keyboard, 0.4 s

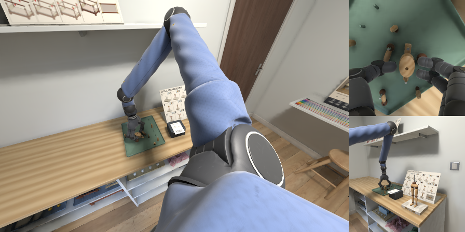R -279 690 591, 0 100 0, -39 0 -92, 42, tips 0 -33 158, 15 32 160, -15 32 160. Base. Head -56 40. Camera 724, 0 65 76, 100 0 0

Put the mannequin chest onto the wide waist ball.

> f1 s1 x11 thumb 0 7 1 index 0 -8 0 middle 0 -8 0
